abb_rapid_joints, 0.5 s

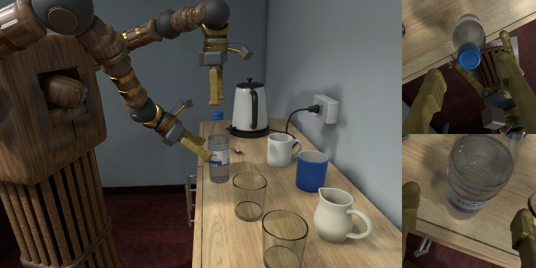R joints 115 -10 42 105 34 48 -49, 500 87 110, 71 30 -64, 39 -92 0, 100. L joints 110 20 78 75 -72 -89 -127, 542 105 259, 0 0 -100, 1 -100 0, 56. Torso joints 400. Camera 679 -572 413, -25 90 -35, 97 25 -5
T_ROB_R: MoveAbsJ [115.1,-9.8,42.4,104.7,33.8,48.3,-49.1], vmax, fine, tool0;
T_ROB_R: g_MoveTo 99.9;
T_ROB_L: MoveAbsJ [109.8,20.3,77.7,74.7,-71.6,-89.4,-127.0], vmax, fine, tool0;
T_ROB_L: g_MoveTo 56.0;
Set_torso [399.5];

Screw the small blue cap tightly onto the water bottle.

T_ROB_R: MoveAbsJ [123.1,-6.8,46.2,117.8,36.6,53.3,-46.6], vmax, fine, tool0;
T_ROB_L: MoveAbsJ [112.8,19.0,80.2,70.6,-69.7,-94.6,-128.7], vmax, fine, tool0;
